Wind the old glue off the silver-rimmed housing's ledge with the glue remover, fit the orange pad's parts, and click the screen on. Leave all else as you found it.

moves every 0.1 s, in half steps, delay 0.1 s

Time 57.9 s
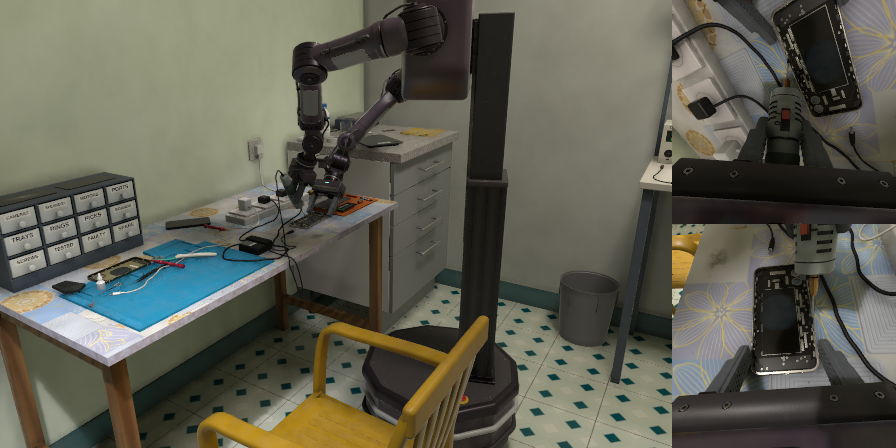C519 R476648701464571439414500551076e555545754 L456630687465592517543532415034e479516618

L495500491
L495500491
L495498493497498503500
L497498492
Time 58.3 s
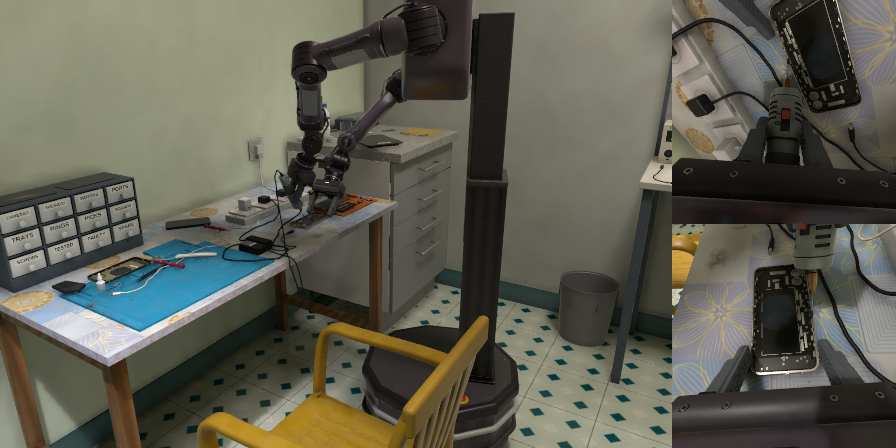C519 R476648701464570439414500551076e555545754 L455630685464592516542532415034e478516617

L497498492497500503500
L495498491497500503500
L495500491
L497500492497498503500
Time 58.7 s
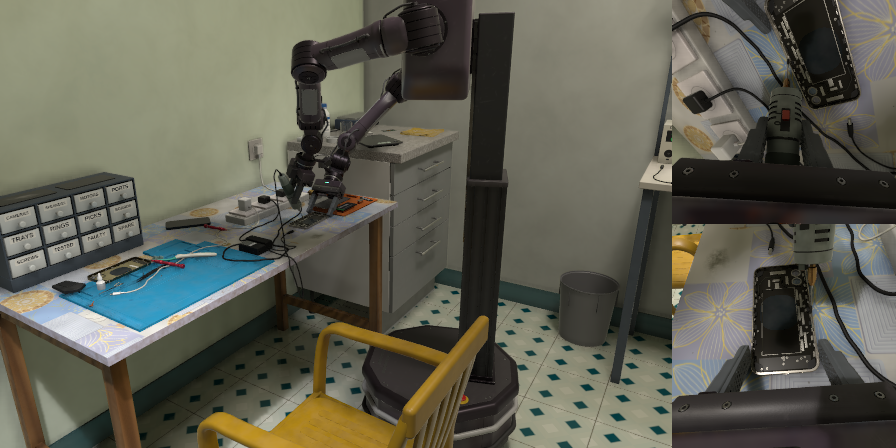C519 R476648701464570439414500551076e555545754 L454629684464592514542530414034e478515617

L497498491
L497498492498500505500
L498500494
hold
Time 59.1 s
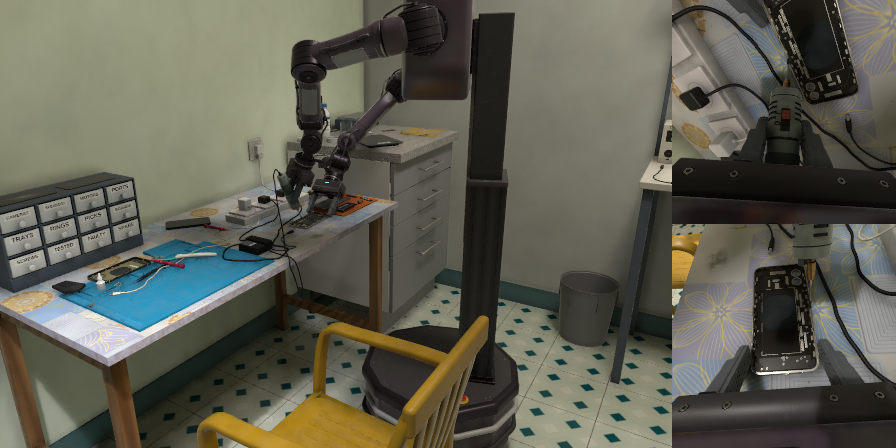C519 R476648701464570439414500551076e555545754 L453629683462592513542529414034e478515617

hold
hold
L499500496
L497500492
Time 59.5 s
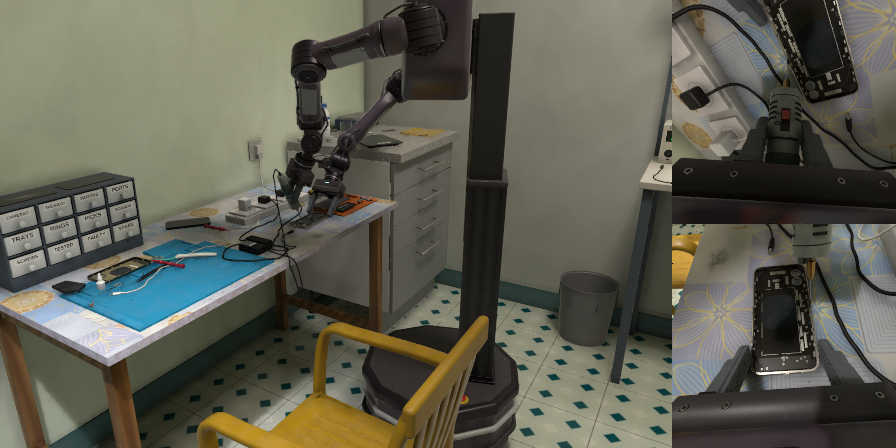C519 R476648701464570439414500551076e555545754 L453629683462592513542529414034e478515617

L495500491497498503500
L495498493
L497498492497500503500
L497500492497500503500
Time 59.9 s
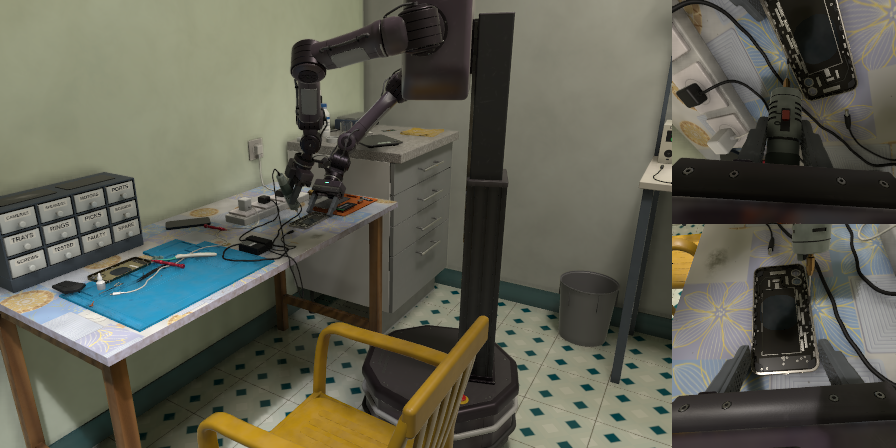C519 R476648701464570439414500551076e555545754 L452629682462592512542529414034e478515617

L495500491
L494498489497500503500
L497498491498500505500
L497500492
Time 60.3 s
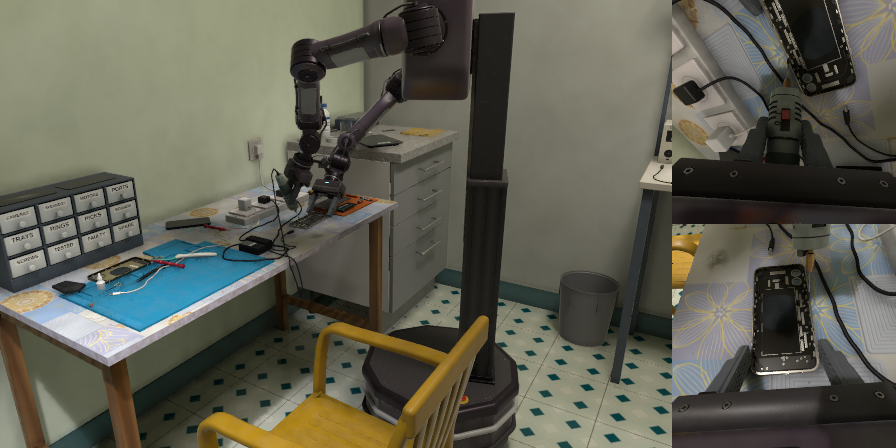C519 R476648701464570439414500551076e555545754 L452629680461592511541528413034e478514617

L497500492497498503500
L495498491
L497500492
L497500492497500503500
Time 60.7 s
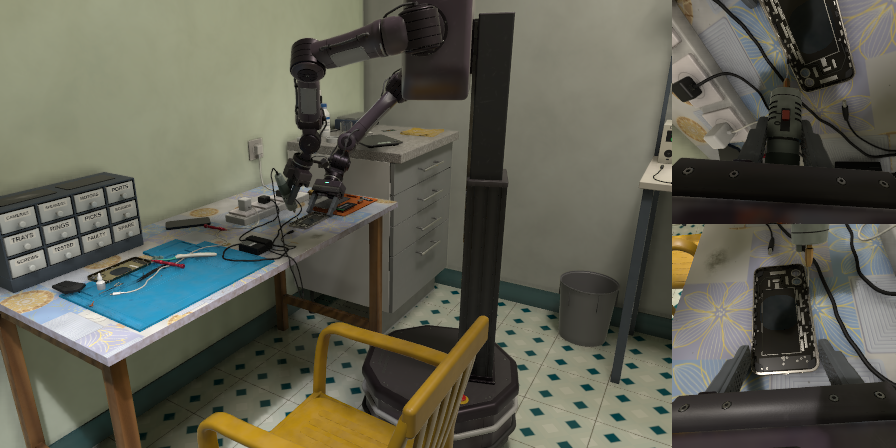C519 R476648701464570439414500551076e555545754 L451629679460591509541527413034e478514617

L497498492
L497500491
L497500491499500503500
L494498489497500503500
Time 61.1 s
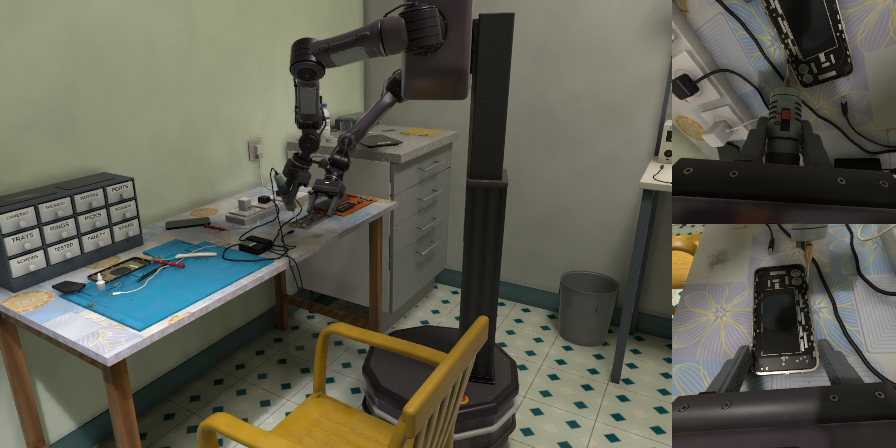C519 R476648701464570439414500551076e555545754 L450628678460591508541526413034e477514617

L494498489495498504500
L497500492
L498500494499500504500
L497500492498500505500
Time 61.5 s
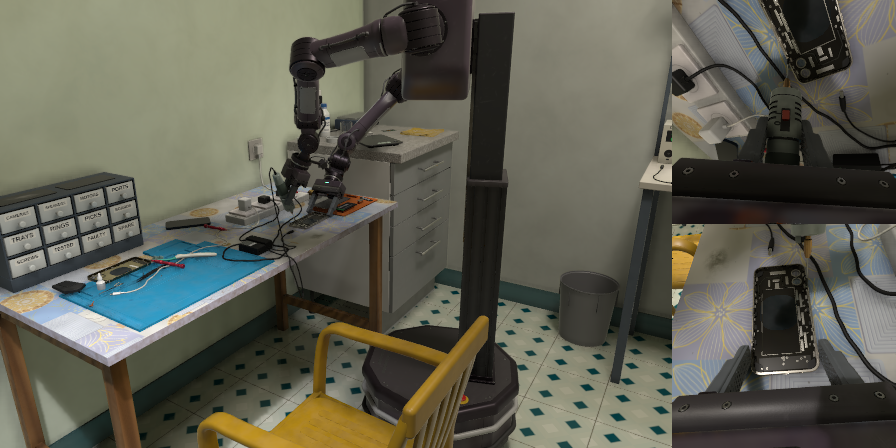C519 R476648701464570439414500551076e555545754 L449628677459591506541525412034e477513617

L497500491
L497500491
L495500491497500503500
L495500491
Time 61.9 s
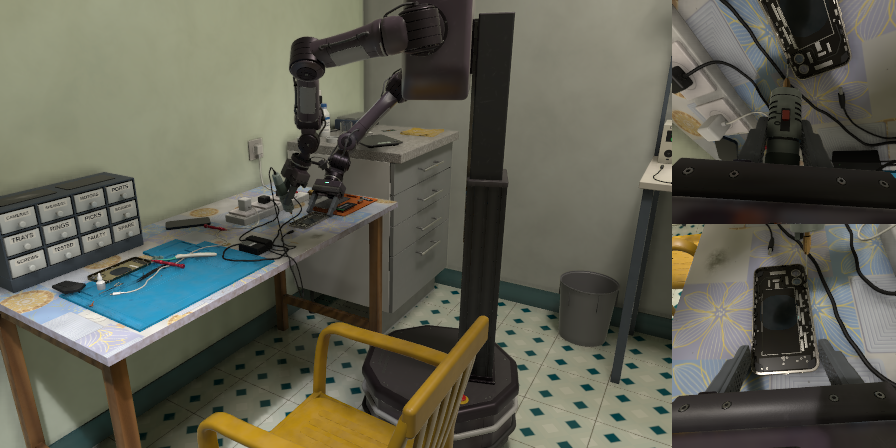C519 R476648701464570439414500551076e555545754 L449628675458590506540525412034e477513616

L497500491
L497500491497498503500
L494500489
L494500489
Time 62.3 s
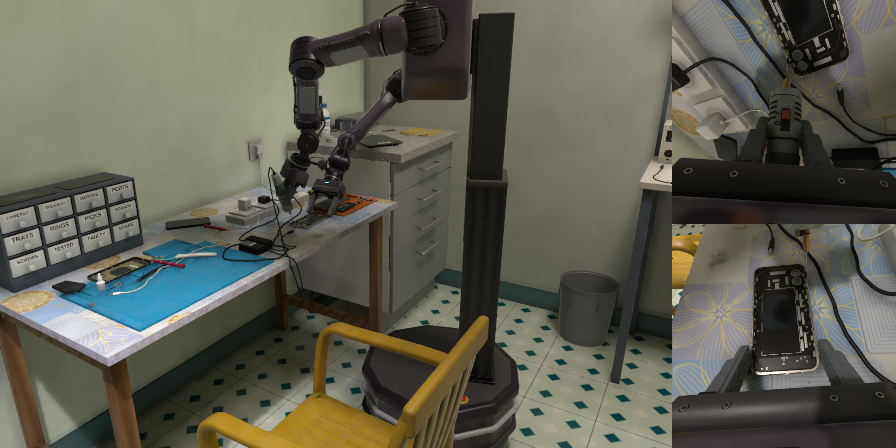C519 R476648701464570439414500551076e555545754 L448628674457590505540524412034e477513616

L497500491498500505500
L497500492
L497500492497500503500
L495500491
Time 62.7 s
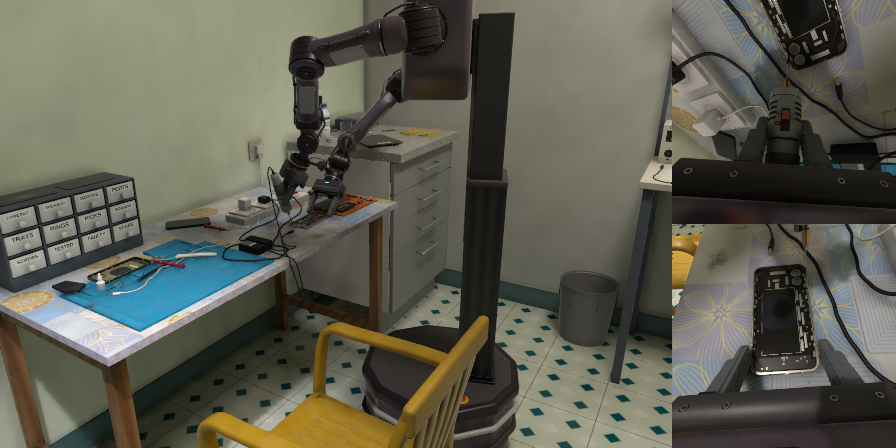C519 R476648701464570439414500551076e555545754 L447628673456590503540523411034e477513616

L495500491497500503500
L497500491
L497500491497498503500
L498500488497498503500
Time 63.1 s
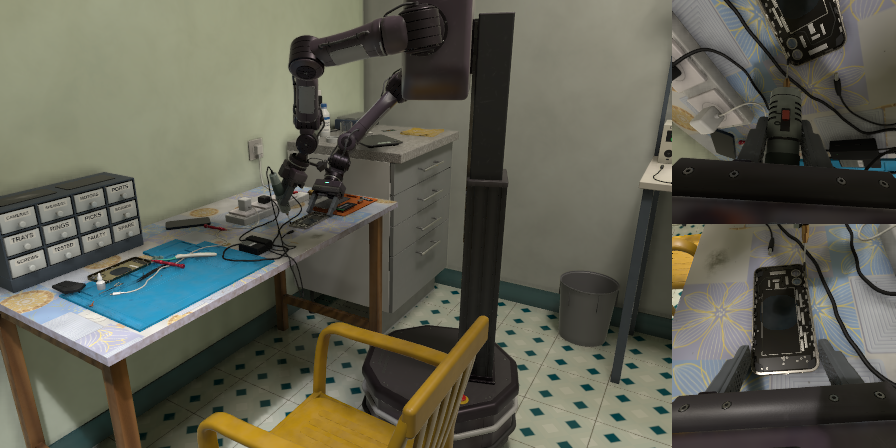C519 R476648701464570439414500551076e555545754 L446628672455590502540522411034e477512616

L500500487497500503500
L502500487497500503500
L503500486
L505500485
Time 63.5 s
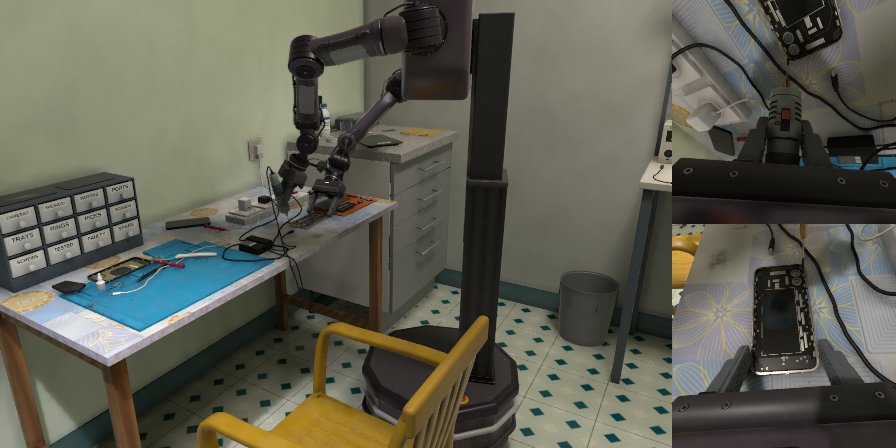C519 R476648701464570439414500551076e555545754 L446627670454589501540521411034e477512616

L508500487496500501500
L509500490
hold
hold
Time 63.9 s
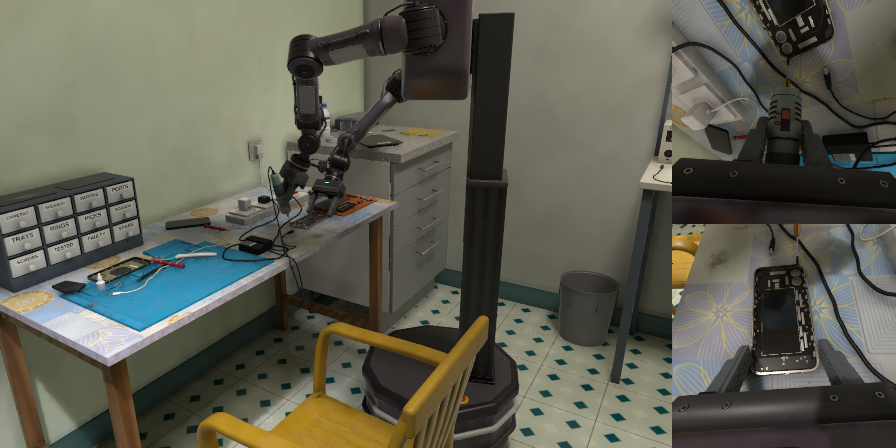C519 R476648701464570439414500551076e555545754 L447627668454589500540520410034e476512615

L502500495
hold
hold
L504500494
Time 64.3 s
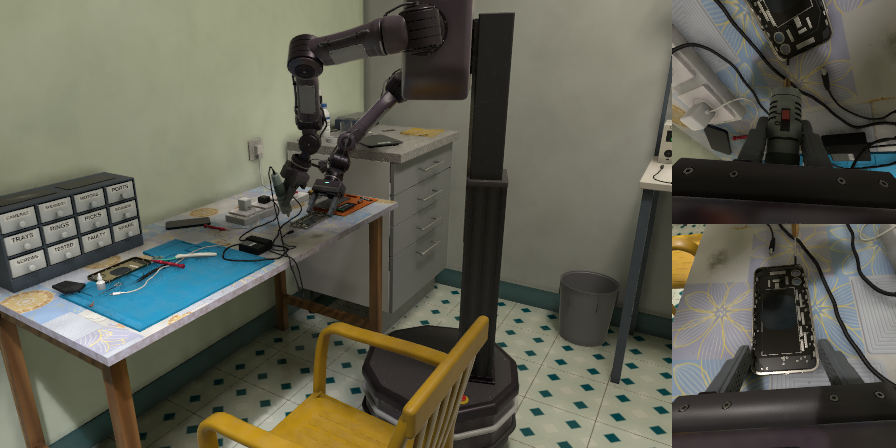C519 R476648701464570439414500551076e555545754 L448627668454589500540520410034e476512615

L508500493
L508500493
L507500491
L509502490
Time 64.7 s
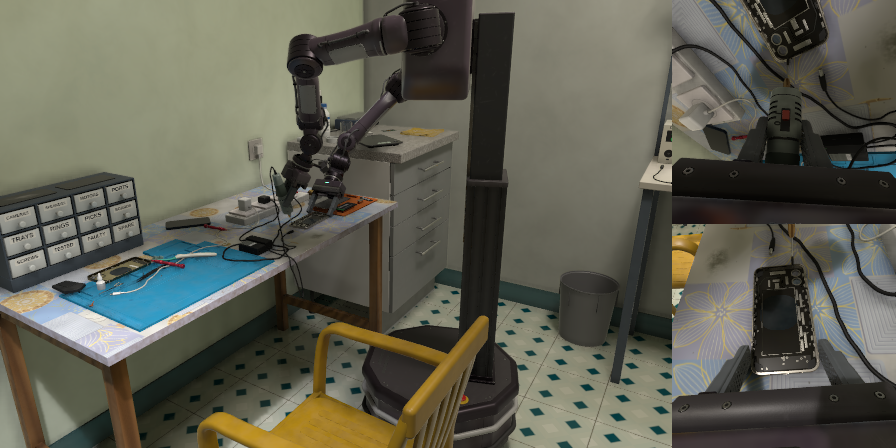C519 R476648701464570439414500551076e555545754 L449627667454589499540520410034e476511615

L509500490
L509500490
L508500493
L507500491
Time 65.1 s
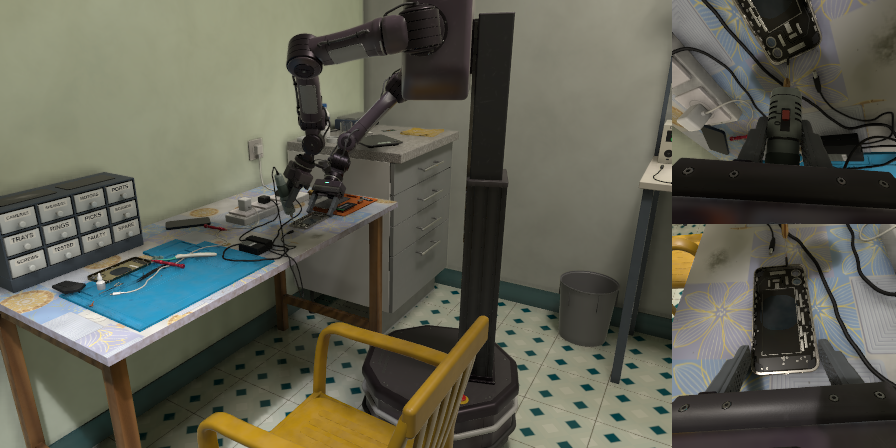C519 R476648701464570439414500551076e555545754 L451627666454589500540520410034e476511614

L509500490
L509500490
L508500493
L508500493
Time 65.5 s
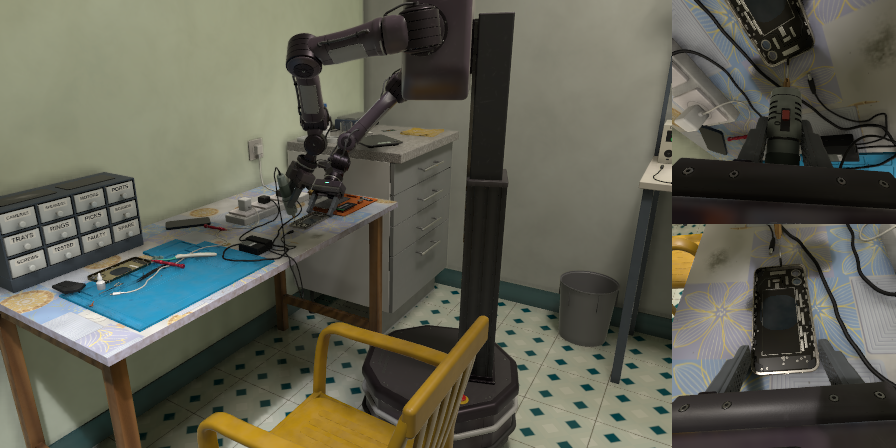C519 R476648701464570439414500551076e555545754 L453627665454589500540520411034e476511613

L510500492
L509500490
L507500491
L508500493
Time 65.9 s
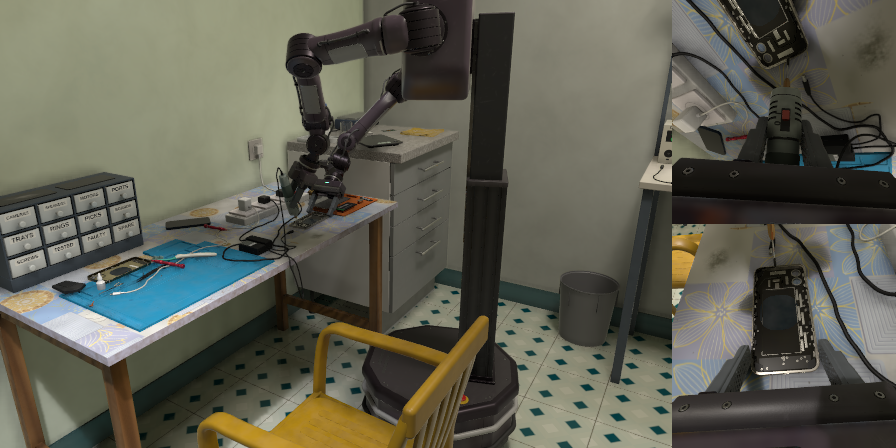C519 R476648701464570439414500551076e555545754 L455627664454589500540520410034e475511612

L508500493
L508500493
L509502490
L509502490
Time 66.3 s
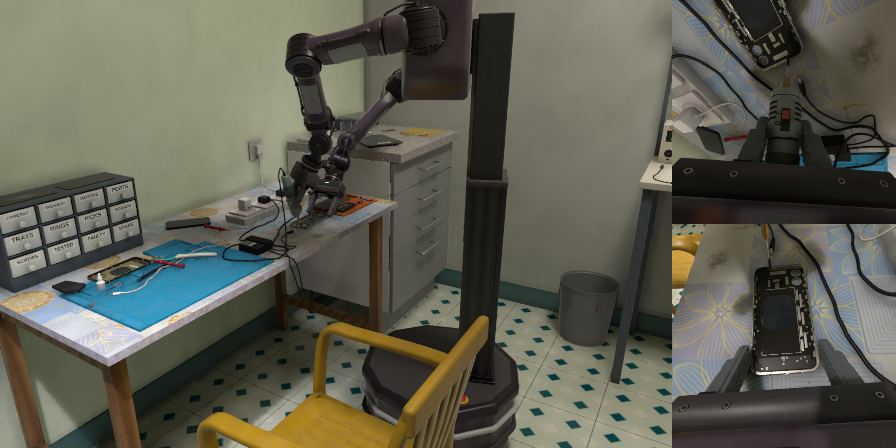C519 R476648701464570439414500551076e555545754 L456627663454589499540520410034e475511612

L509500490
L508500493
L508500493
L510500492
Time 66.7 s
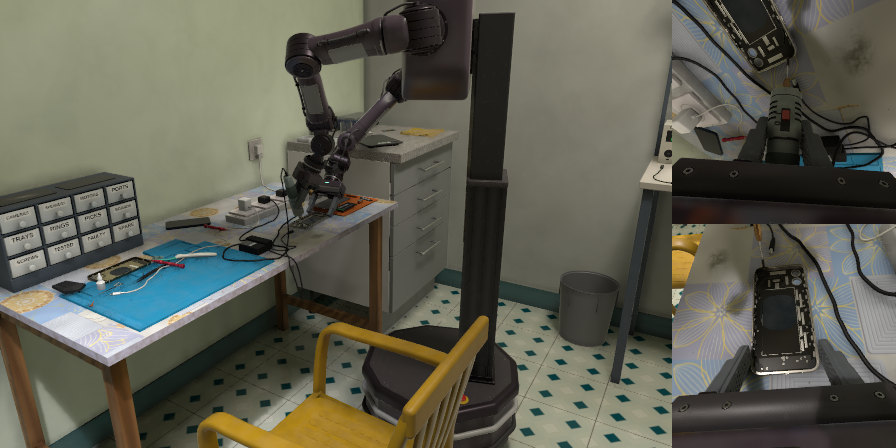C519 R476648701464570439414500551076e555545754 L458627661454589500540520410034e475511611

L512502491
L511502494500500500500
L511502496
L512502498500500500500
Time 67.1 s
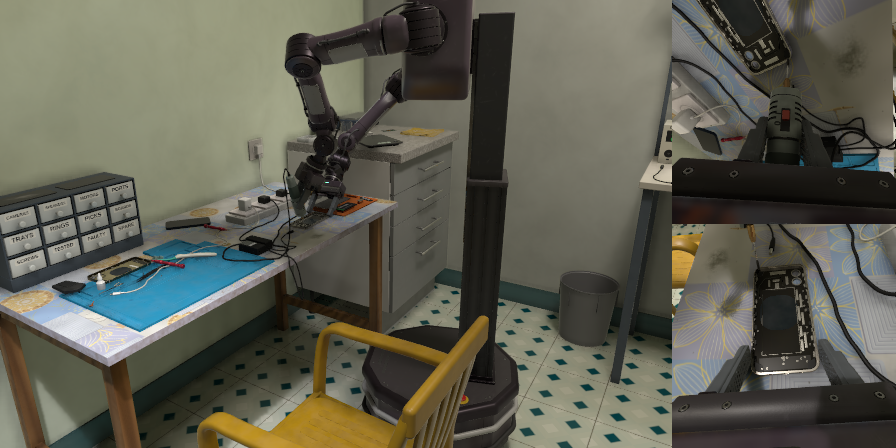C519 R476648701464570439414500551076e555545754 L460627661454589500540521411034e475511611

L513502500500500500500
L511502502501500497500
L508500505
L504494505
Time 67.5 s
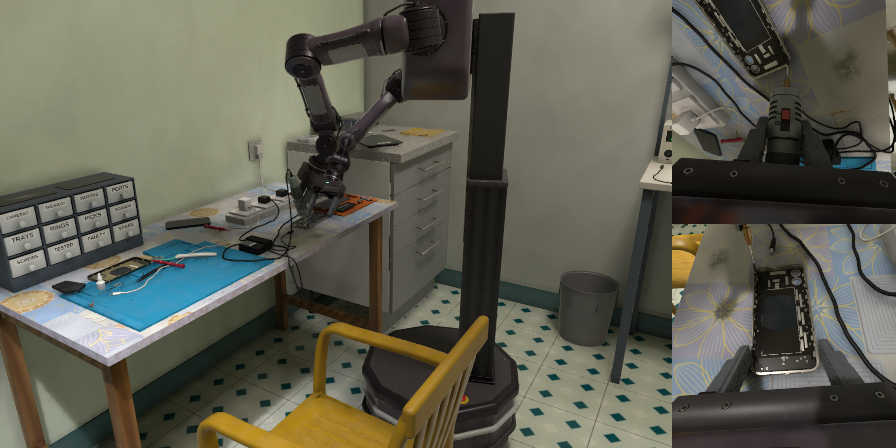C519 R477648701464570439414500550076e555545754 L462627661454589501540522411034e475511611

L500486506502500499500
L507488521508500497500
L519496536511500494500
L528502541512500493500
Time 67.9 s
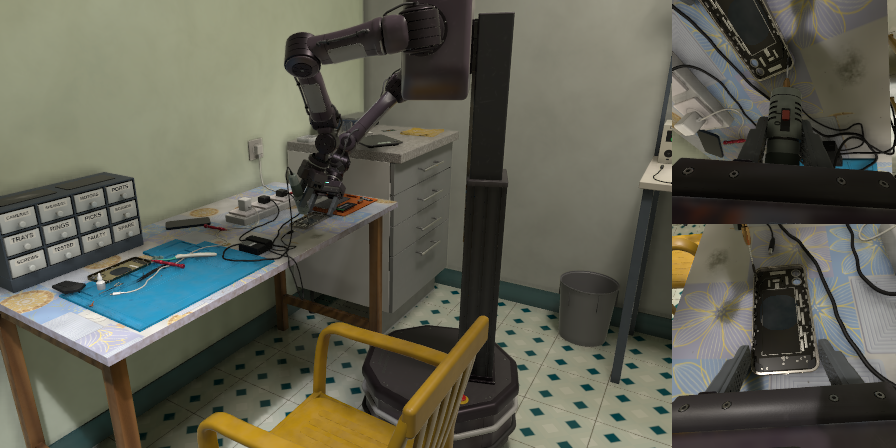C519 R476648701464570439414500551076e555544754 L463626664456590503541523412034e475510611

L528504543514500493500
L526506544514500491500
L526504544516502490500
L528504543516502492500
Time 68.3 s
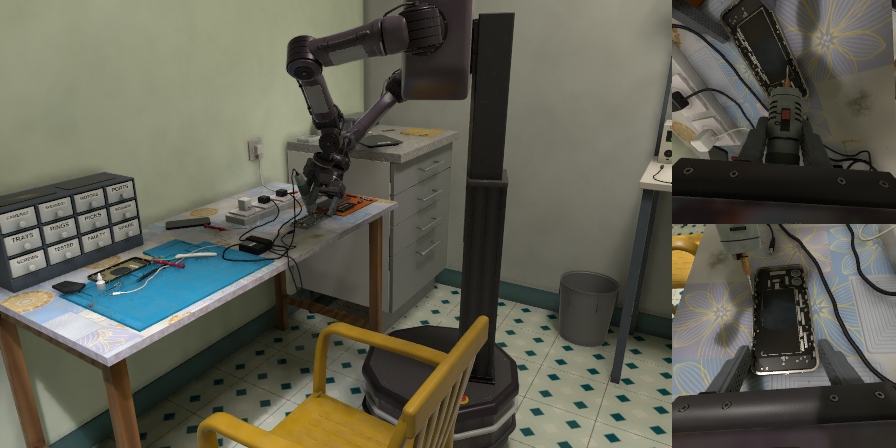C519 R477648701464570439414500551076e555544754 L468627674461592512542529414034e476513613

L528506541514500493500
L528506543514500493500e508524504
L525504540514500493500e507522502
L516502522e504508505
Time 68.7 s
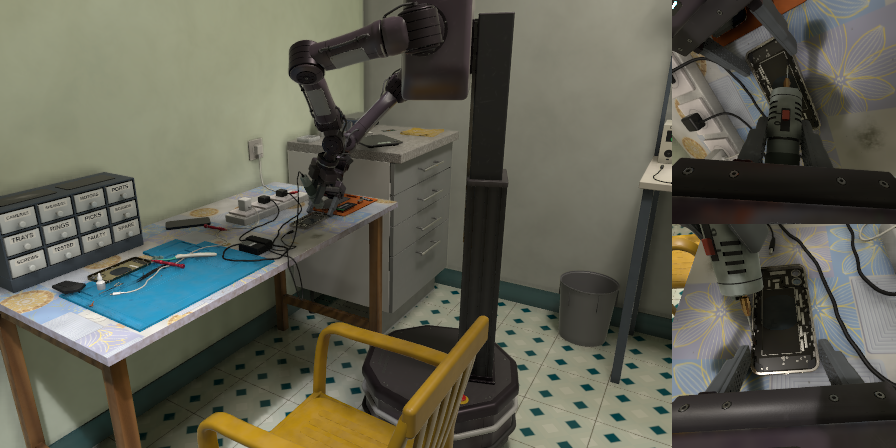C519 R476648701464570439414500551076e555544754 L474629684467592522544536417034e477516613

L506498506e501502504
hold
hold
hold
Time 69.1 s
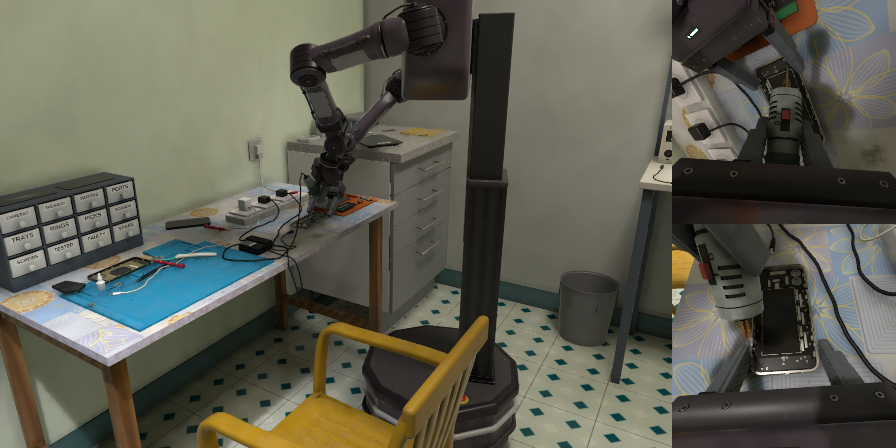C519 R476648701464570439414500551076e555545754 L476630687469592525544538419034e477517614

L503504497
L506508498
L506508498502500499500
L505504496
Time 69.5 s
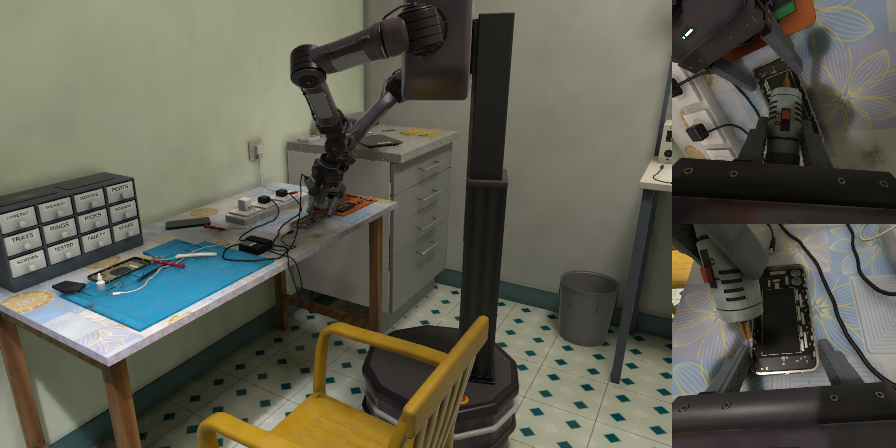C519 R476648701464570439414500551076e555545754 L476631687469592525544538419034e478518614

L504502492500500500500
L505500490498500501500
L502498489
L500498489496500501500
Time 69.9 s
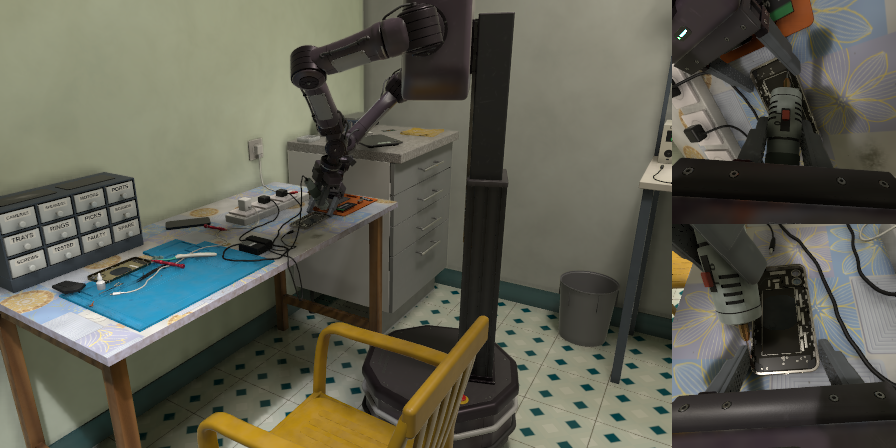C519 R477648701464570439414500551076e555545754 L477632686469591526545538419034e478518614

L499498492
L499498492496502501500
L498498490
L498498490
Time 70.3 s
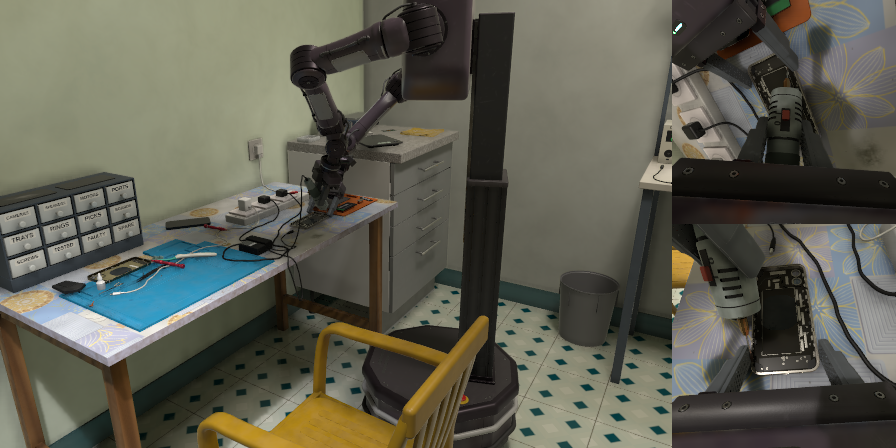C519 R477648701464570439414500551076e555545754 L476631685468591525544537419034e477518613

L498498490496500499500
L498498490
L499498492496502501500
L499498492496502501500
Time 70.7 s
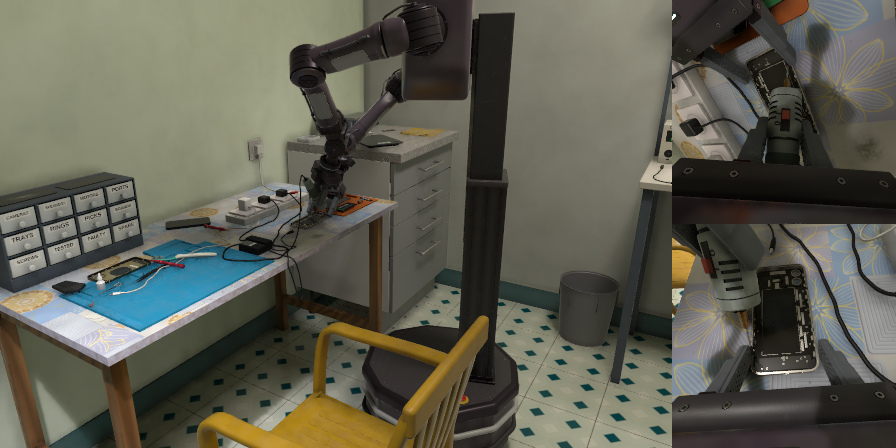C519 R477648701464570439414500551076e555545754 L475631683467592523545537418034e477517613

L499498492
L498498490496500501500
L498498490
L498498490496502501500
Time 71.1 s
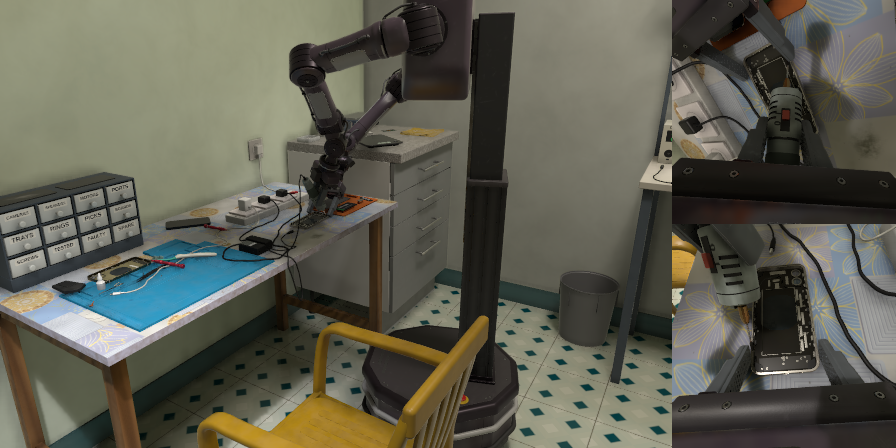C519 R477648701464570439414500551076e555545754 L475631682466592522544536418034e477517613

L498498490496502499500
L499498492496500499500
L499498492496500501500
L499498492496502501500
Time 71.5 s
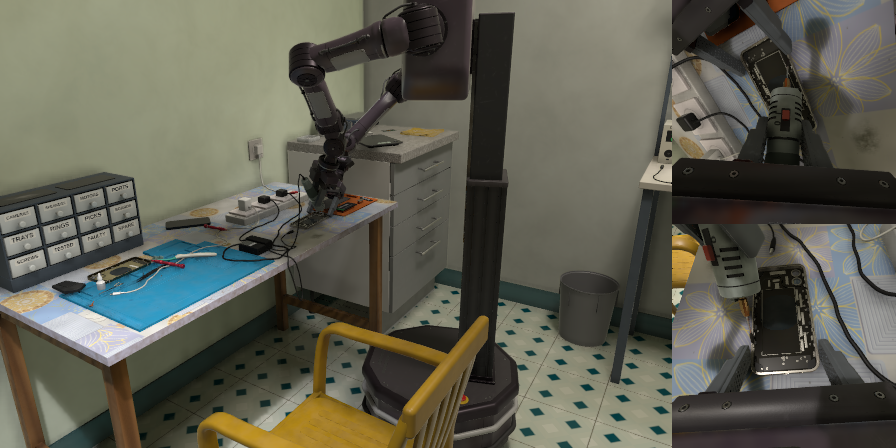C519 R477648701464570439414500550076e555545754 L474631681466592521544535417034e477517612

L498498490
L498498490496500499500
L499498492
L499498492496500501500
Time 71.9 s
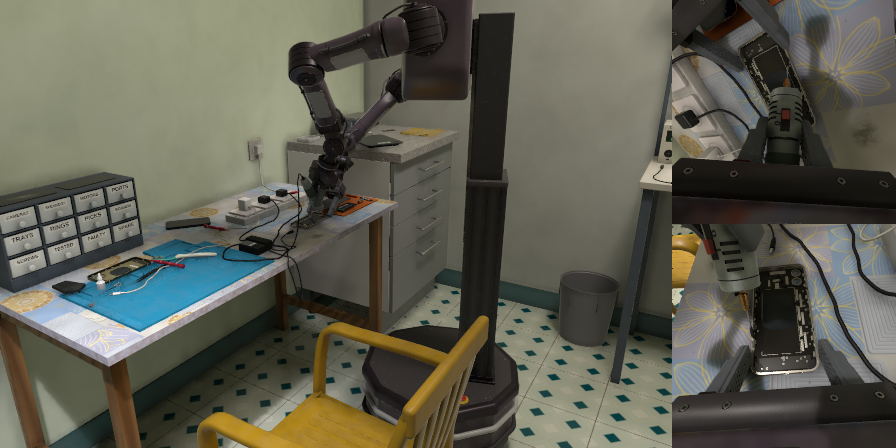C519 R477648701464570439414500550076e555545754 L473630679465592519543534417034e477516612

L498498490496502501500
L498498490
L499498492496500501500
L499498492
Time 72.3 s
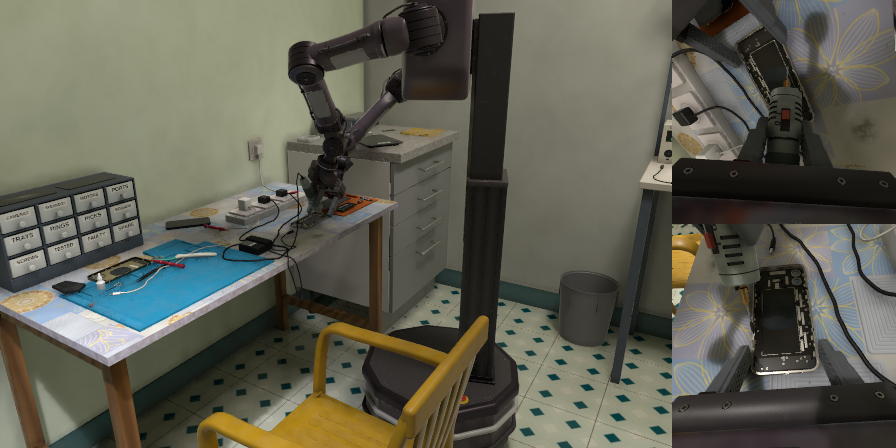C519 R477648701464570439414500550076e555545754 L472630678464591518543534416034e476516612

L499498492496502499500
L498498490496502499500
L498498490
L498498490496500501500
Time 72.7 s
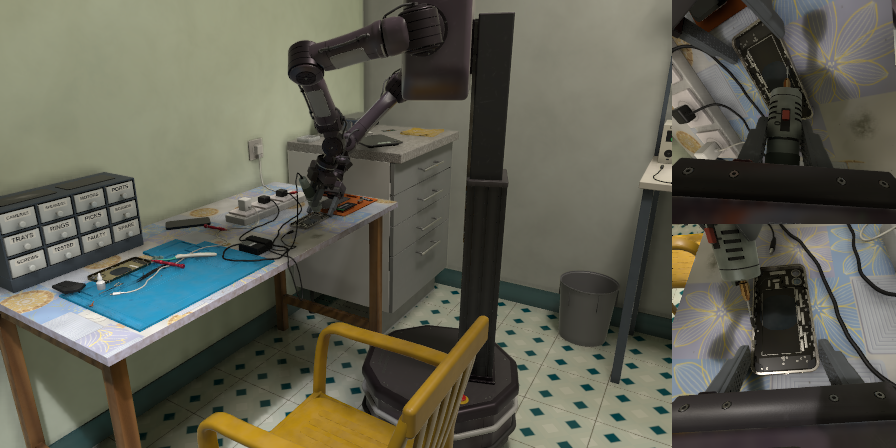C519 R477648701464570439414500550076e555545754 L472630677463592517543533416034e476515612

L499498492
L499498492496502501500
L497498491
L498500490496500499500
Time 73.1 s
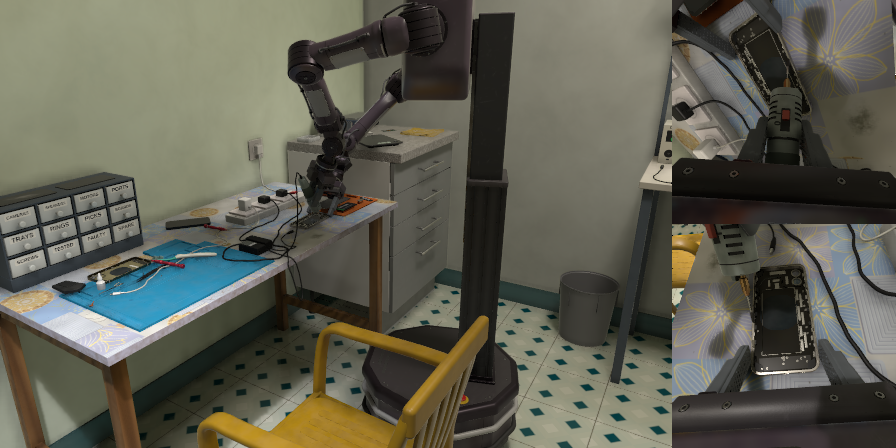C519 R477648701464570439414500550076e555545754 L471630676462591516542532415034e476515612

L498498490
L499498492496500501500
L499500492496502501500
L499498492496502501500
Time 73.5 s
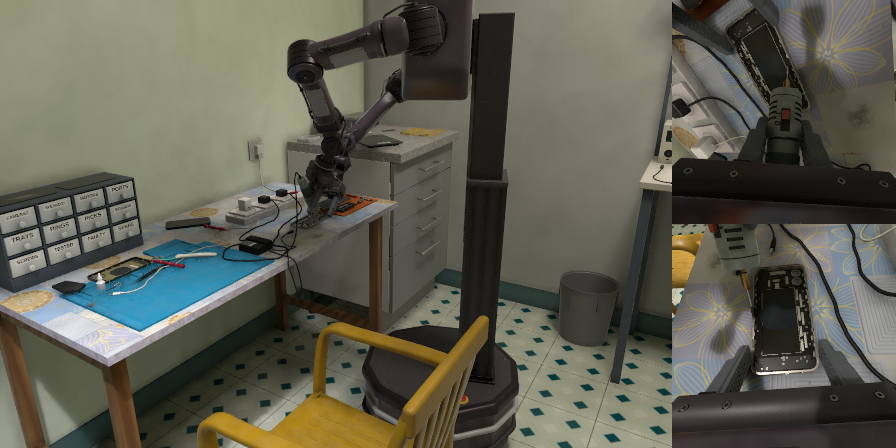C519 R477648701464570438414500550076e555545754 L470629674462591514543531415034e476515611

L499500492
L501500496
hold
hold
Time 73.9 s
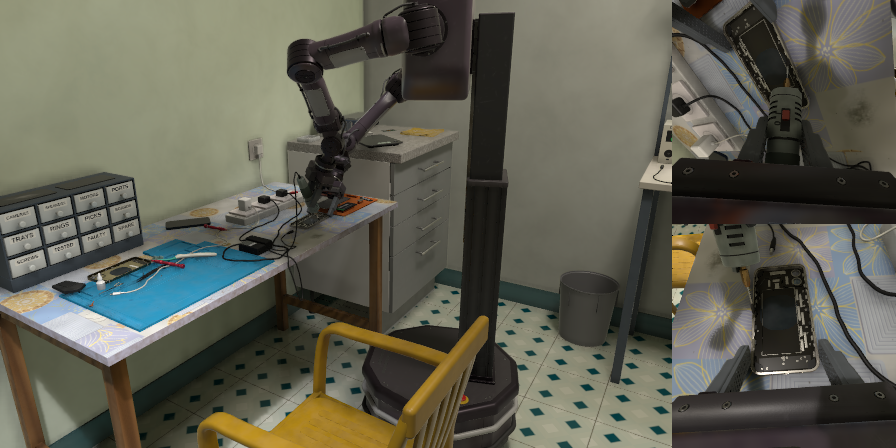C519 R477648701464570438414500550076e555545754 L470629674461591514542531415034e476514611

hold
L500500494
L499500492496500501500
L498498490
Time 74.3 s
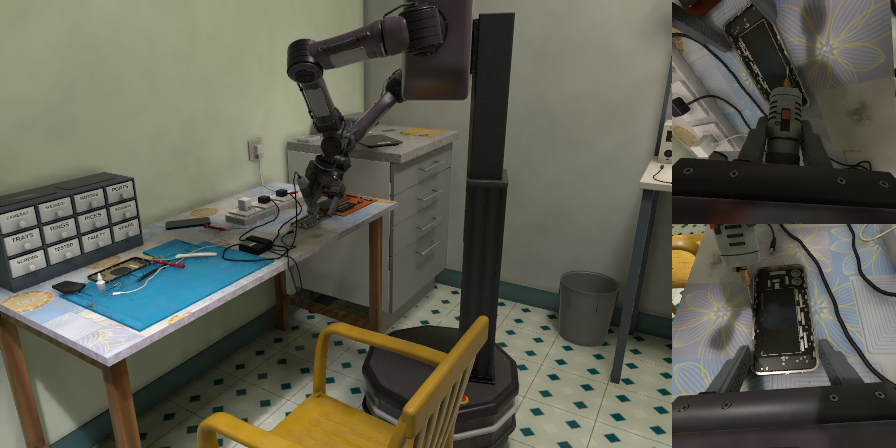C519 R477648701464570438414500550076e555545754 L469629673461591514542531415034e476514611

L498498490496500501500
L497498492496500501500
L497498492
L497500492496502501500
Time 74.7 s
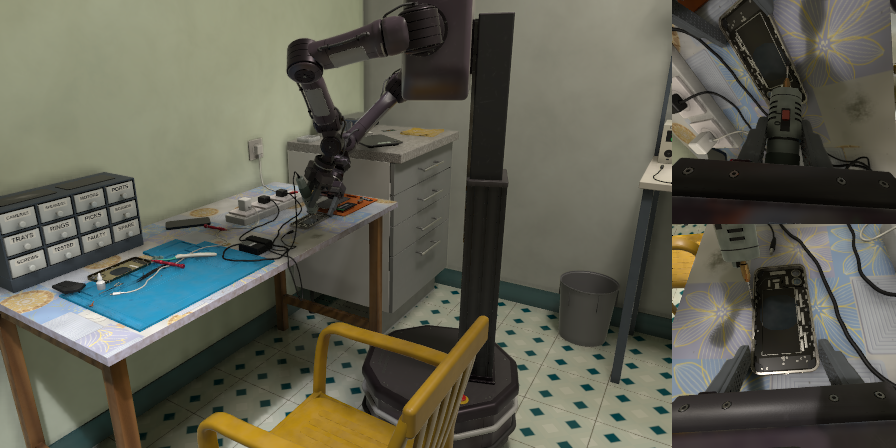C519 R477648701464570438414500550076e555545754 L469629672460591512542530414034e476514611

L498498490
L498498490494500502500
L498500490
L497500491
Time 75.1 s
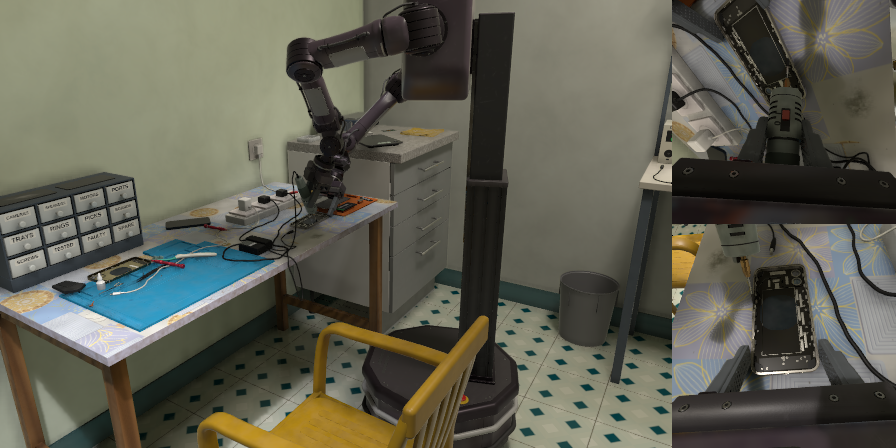C519 R477648701464570438414500550076e555545754 L468629671460591511541529414034e476514611

L497500491496500501500
L497498491
L498498490496500501500
L499500492496500501500
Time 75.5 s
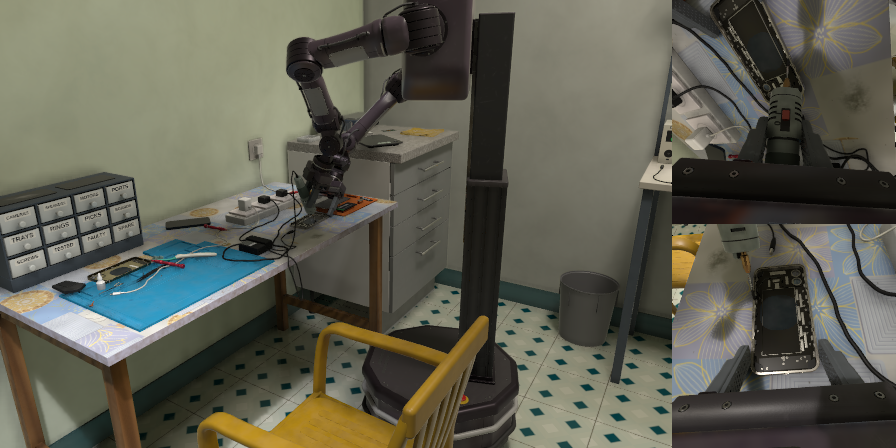C519 R477648701464570438414500550076e555545754 L467629669459591510541528413034e475513611

L499500492
L497500491496500501500
L497498491
L497498491494502502500
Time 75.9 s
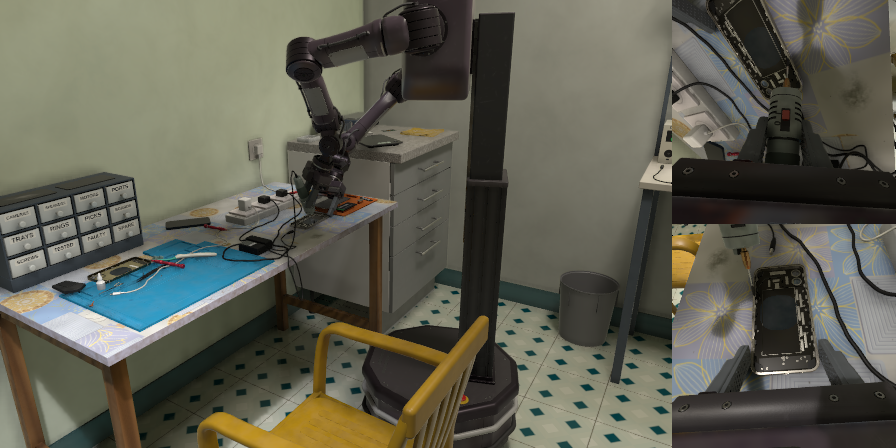C519 R477648701464570438414500550076e555545754 L466628668458591509541527413034e475513611

L497500491
L498500490496500501500
L498500490
L497500492496500501500
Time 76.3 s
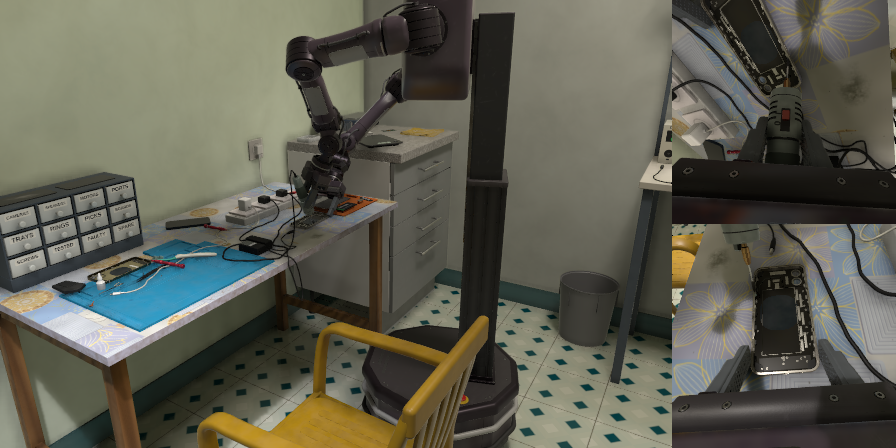C519 R477648701464570438414500550076e555545754 L466628667457590507541526412034e475513611

L497500492
L497500491496500501500
L497500491496500501500
L497500491496500501500
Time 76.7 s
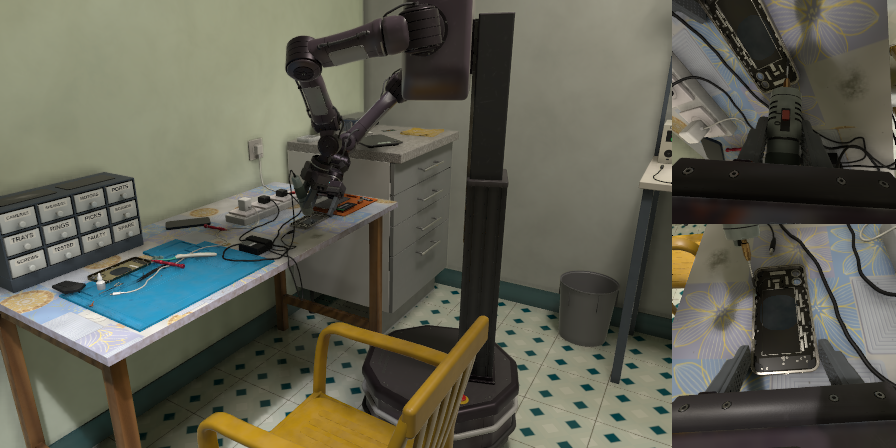C519 R477648701464570438414500550076e555545754 L465628666457590506541525412034e475512610

L497500492496500501500
L497500492496500501500
L497500491494500502500
L496500489
